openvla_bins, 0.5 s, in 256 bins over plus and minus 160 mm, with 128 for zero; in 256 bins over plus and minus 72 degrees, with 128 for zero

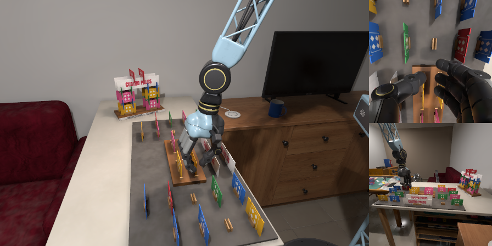R 41 121 686, -15 89 43, -97 -4 -24, 16, tips 0 -21 176, 30 18 178, 0 19 179, -30 19 178. Base. Camera 552, 2 -88 -47

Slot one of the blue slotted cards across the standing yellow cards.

135 187 45 128 128 128 27 128 128 128 128 128 128 128 128 128 128 128 128 128 128 128
